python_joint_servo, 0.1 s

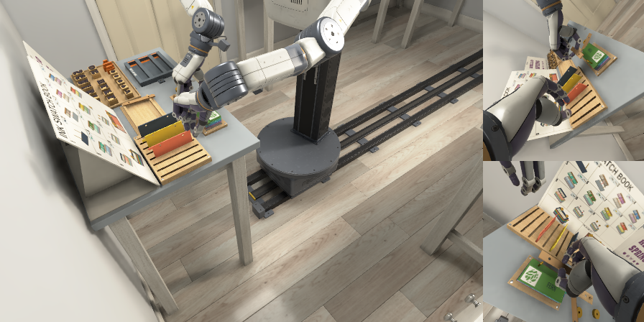R joints 105 12 -115 91 65 -65 100, 609 12 891, 1 6 -100, 99 -16 0, 4, tips 18 32 107, 19 59 108, 6 44 63, -10 42 56, -22 42 51. L joints 79 15 -41 27 89 -90 -102, 731 169 938, 28 -17 -95, 24 97 -11, 12, tips 15 -33 125, 23 -60 125, 6 -61 126, -10 -40 66, -21 -39 59. Torso joints 622. Base. Camera 1072 717 1467, -46 -51 -72, -69 72 -6
right.servo_j([1.827, 0.210, -2.014, 1.593, 1.131, -1.143, 1.746])
right.gripper.move(0.004)
right.move_thumb(0.018, 0.032, 0.107)
right.move_index(0.019, 0.059, 0.108)
right.move_middle(0.006, 0.044, 0.063)
right.move_ring(-0.010, 0.042, 0.056)
right.move_little(-0.022, 0.042, 0.051)
left.servo_j([1.384, 0.269, -0.708, 0.476, 1.552, -1.574, -1.777])
left.gripper.move(0.012)
left.move_thumb(0.015, -0.033, 0.125)
left.move_index(0.023, -0.060, 0.125)
left.move_middle(0.006, -0.061, 0.126)
left.move_ring(-0.010, -0.040, 0.066)
left.move_little(-0.021, -0.039, 0.059)
torso.move(0.622)
base.move(0.000, 0.000, 0.000)

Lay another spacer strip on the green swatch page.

right.servo_j([1.797, 0.178, -2.020, 1.573, 1.117, -1.175, 1.809])
right.gripper.move(0.000)
right.move_thumb(0.019, 0.040, 0.103)
right.move_index(0.020, 0.051, 0.104)
right.move_middle(0.006, 0.045, 0.063)
right.move_little(-0.021, 0.041, 0.051)
left.servo_j([1.382, 0.271, -0.707, 0.483, 1.553, -1.573, -1.775])
left.gripper.move(0.013)
left.move_ring(-0.010, -0.040, 0.065)
